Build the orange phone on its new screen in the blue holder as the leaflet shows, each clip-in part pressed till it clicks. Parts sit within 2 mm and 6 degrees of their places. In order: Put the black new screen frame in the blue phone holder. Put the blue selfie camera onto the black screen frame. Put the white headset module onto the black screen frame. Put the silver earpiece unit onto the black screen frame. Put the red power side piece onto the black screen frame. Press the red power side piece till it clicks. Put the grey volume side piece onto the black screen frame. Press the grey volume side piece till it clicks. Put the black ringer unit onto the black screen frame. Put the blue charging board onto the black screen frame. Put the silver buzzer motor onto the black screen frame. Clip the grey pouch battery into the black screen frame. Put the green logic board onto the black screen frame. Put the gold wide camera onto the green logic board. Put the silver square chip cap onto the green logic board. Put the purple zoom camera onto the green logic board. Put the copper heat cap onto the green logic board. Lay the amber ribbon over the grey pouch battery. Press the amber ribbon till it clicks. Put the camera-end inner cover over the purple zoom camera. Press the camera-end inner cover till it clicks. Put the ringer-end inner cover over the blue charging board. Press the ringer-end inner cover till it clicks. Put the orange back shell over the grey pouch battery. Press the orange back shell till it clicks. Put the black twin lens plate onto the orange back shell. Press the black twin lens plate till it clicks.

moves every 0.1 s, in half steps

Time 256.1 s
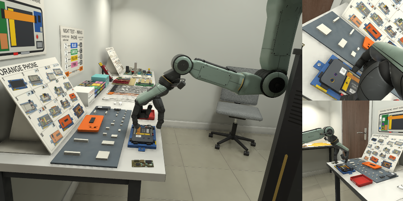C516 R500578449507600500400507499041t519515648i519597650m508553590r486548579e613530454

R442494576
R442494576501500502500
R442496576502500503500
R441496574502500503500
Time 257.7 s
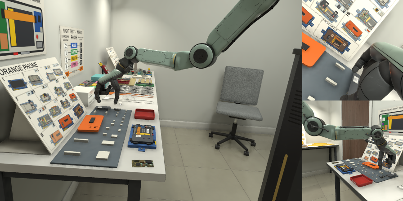C516 R448577516503600500400503498041t519515648i519597650m508553590r486548579e554511481

R457502554500502504500
R466502542
R481504524
hold
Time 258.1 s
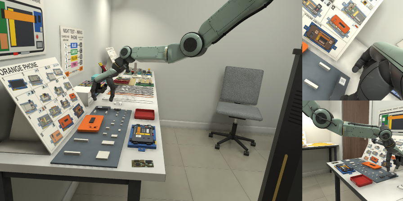C516 R442577524501600499400501499041t519515648i519597650m508553590r486548579e545501489

hold
R499498498
R500500500
R501512497501494502500
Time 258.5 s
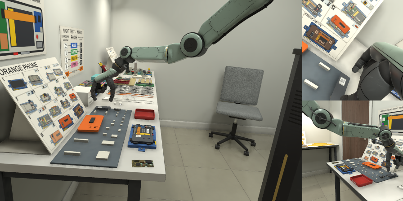C516 R442578524501600500400501498041t519515648i519597650m508553590r486548579e545501488

R502530495501488502500
R502534495500488500500
R501526497
R500518500
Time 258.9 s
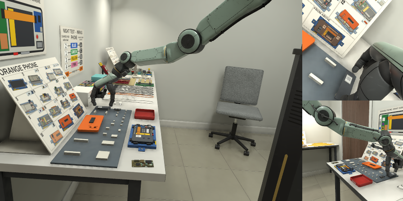C516 R442584523501600500400501492041t519515648i519597650m508553590r486548579e542498490

R500514500
hold
R500502500
hold
Rt500501500i500499500
Rt500504500i500496500
